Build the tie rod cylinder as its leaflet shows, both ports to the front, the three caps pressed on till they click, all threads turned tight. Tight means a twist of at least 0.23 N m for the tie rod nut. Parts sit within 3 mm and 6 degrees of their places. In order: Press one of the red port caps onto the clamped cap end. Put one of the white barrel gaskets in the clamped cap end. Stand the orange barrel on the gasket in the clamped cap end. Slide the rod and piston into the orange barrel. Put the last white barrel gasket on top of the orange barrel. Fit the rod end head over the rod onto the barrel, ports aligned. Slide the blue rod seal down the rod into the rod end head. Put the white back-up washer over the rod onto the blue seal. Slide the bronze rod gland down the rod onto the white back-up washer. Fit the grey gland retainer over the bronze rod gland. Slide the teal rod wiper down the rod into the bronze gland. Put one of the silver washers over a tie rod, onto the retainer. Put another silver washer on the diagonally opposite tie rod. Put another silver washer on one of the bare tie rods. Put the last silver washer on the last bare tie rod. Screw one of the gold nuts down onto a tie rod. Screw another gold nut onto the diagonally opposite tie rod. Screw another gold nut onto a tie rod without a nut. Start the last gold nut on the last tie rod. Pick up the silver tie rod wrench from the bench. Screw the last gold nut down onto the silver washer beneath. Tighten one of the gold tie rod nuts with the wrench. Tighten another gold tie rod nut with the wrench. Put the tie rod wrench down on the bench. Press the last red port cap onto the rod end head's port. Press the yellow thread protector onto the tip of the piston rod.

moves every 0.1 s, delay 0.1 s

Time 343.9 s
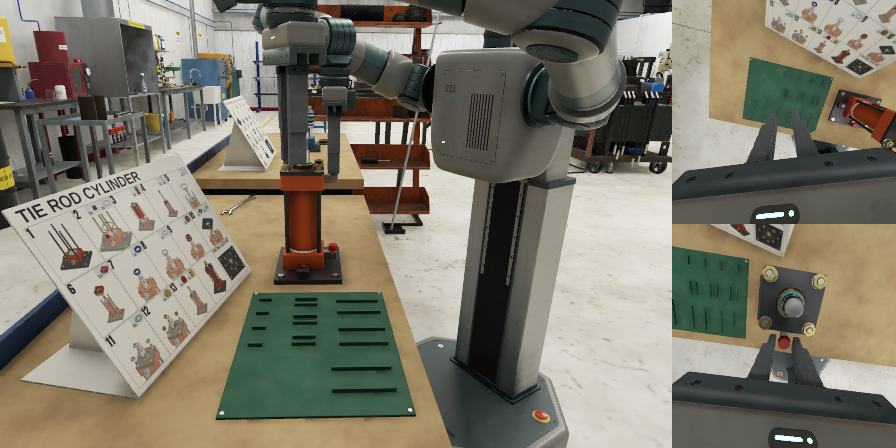C519 R498546488500600500497500600029e461463563 L484526407500600500461500592025e565478389

R495462517
R492464531
R486476550e499496555
R482491566e497506570
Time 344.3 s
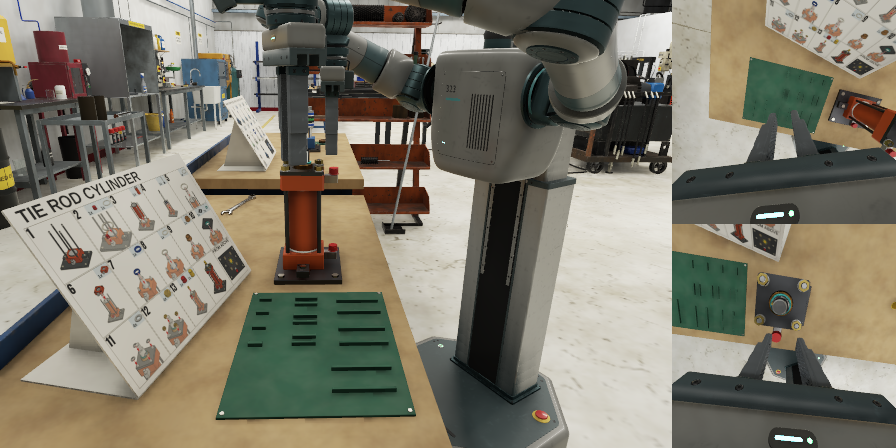C519 R496536495500600499497501600043e463458573 L484526407500600500461500592025e565478389

R479506575501500500500e496517579
R478518579e497528582
R479530577e499537581
R479538575e503542580
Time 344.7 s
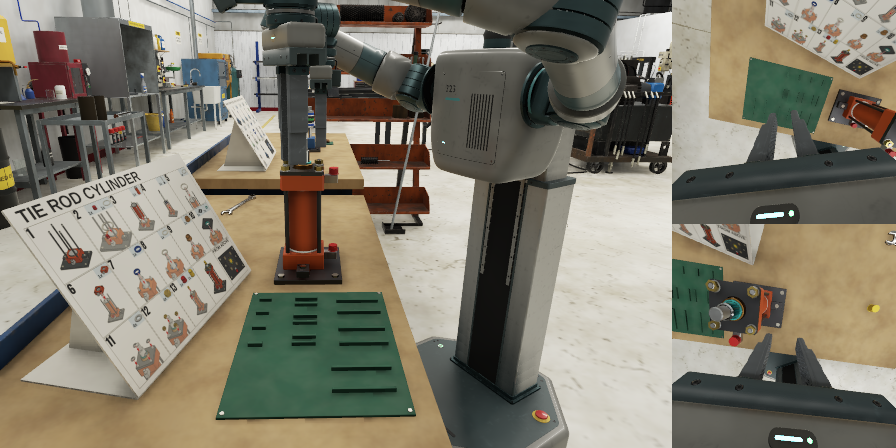C519 R488540519500600499497501600043e462465599 L484526407500600500461500592025e565478389

R480544573e508546578
R481546571e514548577
R482548570e520550576
R482548570e527551574
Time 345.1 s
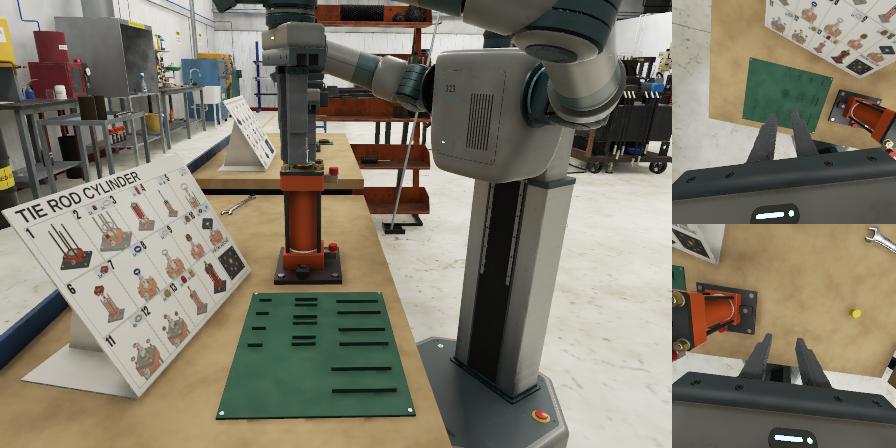C519 R482554541500600499497501600043e466480625 L484526407500600500461500592025e565478389

R482548570e534551572
R481548570e541549570
R481548569e547545567
R481548569
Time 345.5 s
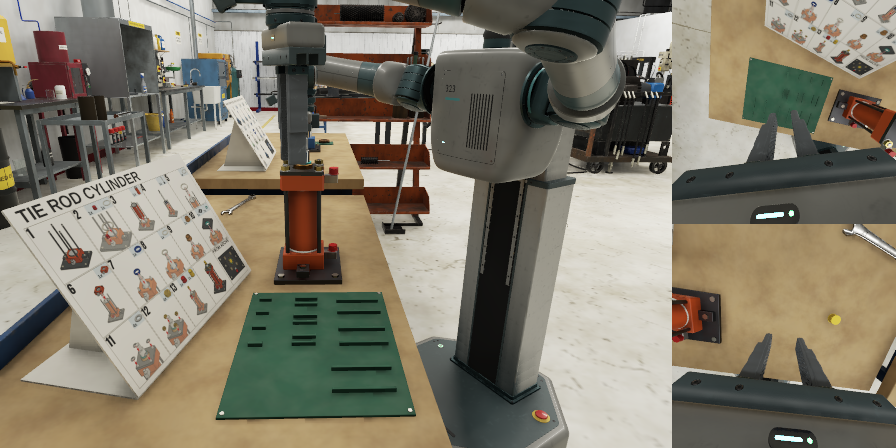C519 R475569563501600499497501600043e478496648 L484526407500600500461500592025e565478389

R481547569
R482547568
R484544560
R487539548
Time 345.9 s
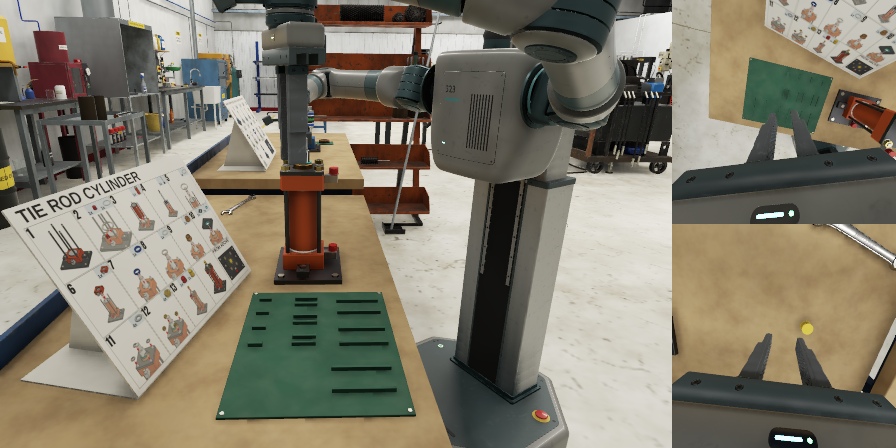C519 R470583582501600499497501600043e491505661 L484526407500600500461500592025e565478389

R491526531
hold
hold
hold
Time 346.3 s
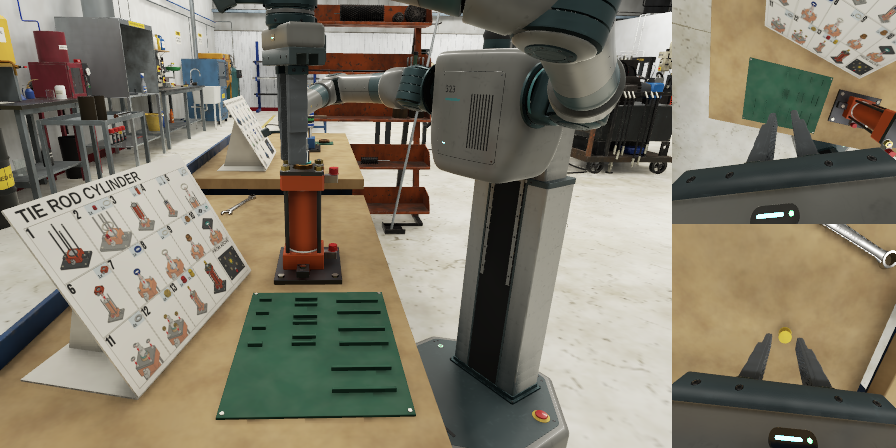C519 R467591592500600500497500600043e501510668 L484526407500600500461500592025e565478389

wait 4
R502499499
hold
hold
hold
R502511500
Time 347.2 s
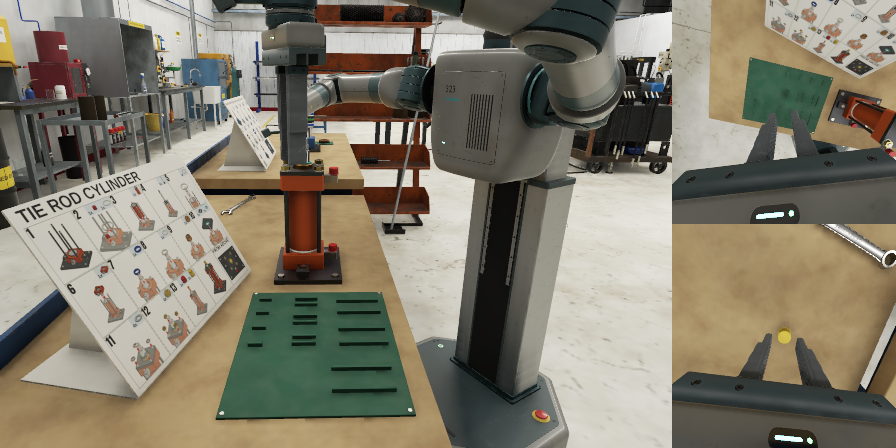C519 R467591592500600500497500600043e501510668 L484526407500600500461500592025e565478389

R502523501
R502530501
R501528501
R501519500
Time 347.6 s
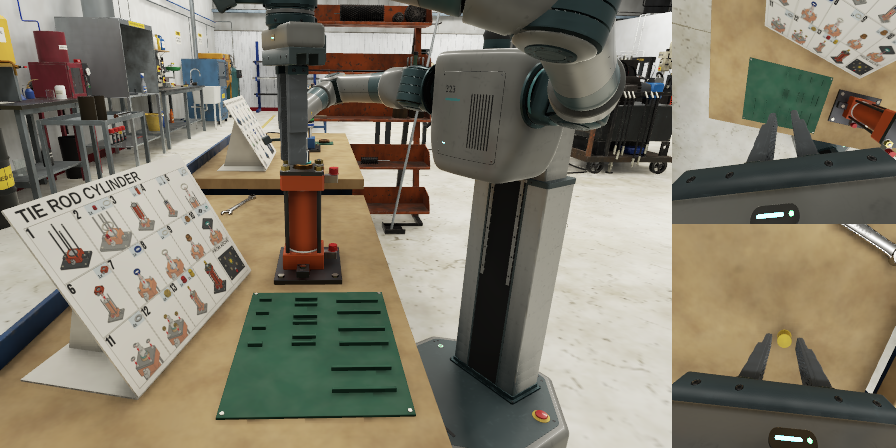C519 R467598592500600500497500600043e500510668 L484526407500600500461500592025e565478389

hold
hold
hold
hold
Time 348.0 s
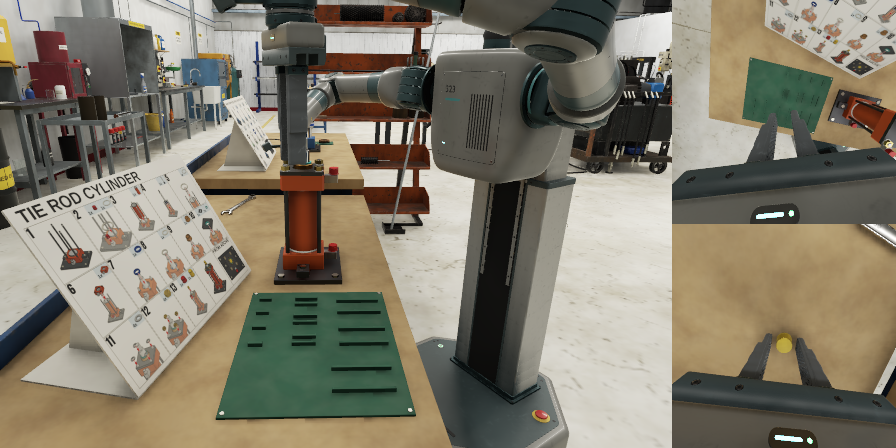C519 R467602592500600500497500600043e499510667 L484526407500600500461500592025e565478389

R501499500500500500460
R501499500500500500460
R501499500500500500466
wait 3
R502481495
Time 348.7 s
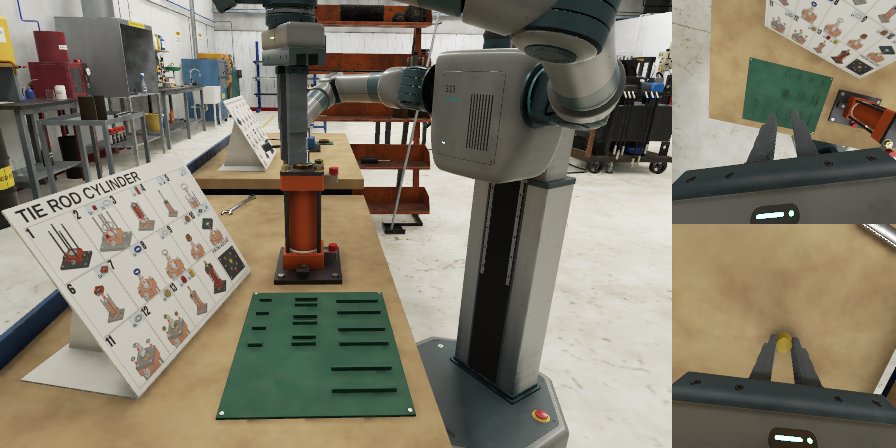C519 R467602592500600500497500600026e499510667 L484526407500600500461500592025e565478389

R503464488
R505448472
R507443457
R509442443
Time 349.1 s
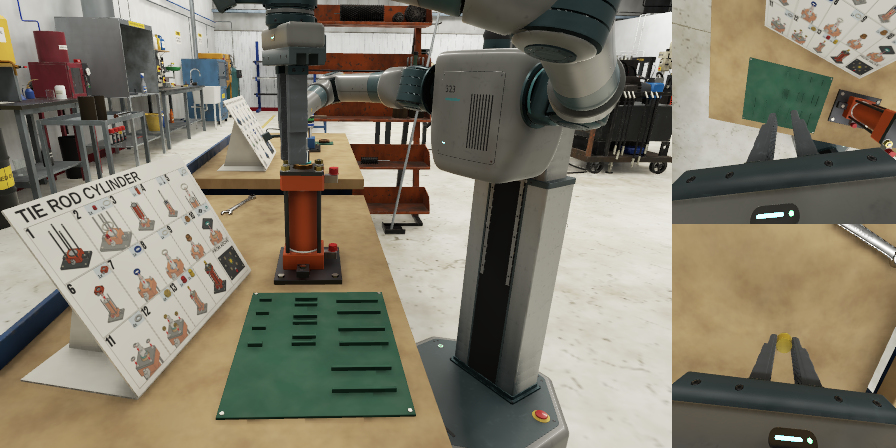C519 R468592587500600500497500600026e498509667 L484526408500600500461500592025e565478389

R510444436e445469451
R511445432e444462444
R511446431e447456439
R512446431
